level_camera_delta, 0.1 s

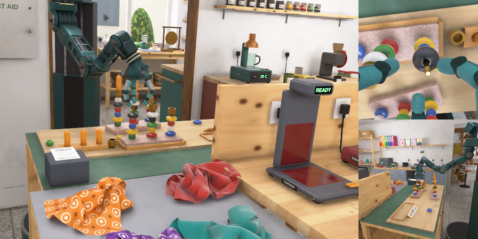R -149 333 1494, 0 100 0, -98 0 18, 54, tips 0 -36 152, 31 18 152, -31 18 152. Base. Camera 525, 2 26 97, 100 -6 0

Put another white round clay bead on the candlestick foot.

R535479531500491500501t500500500i500500500m500500500 B500500500
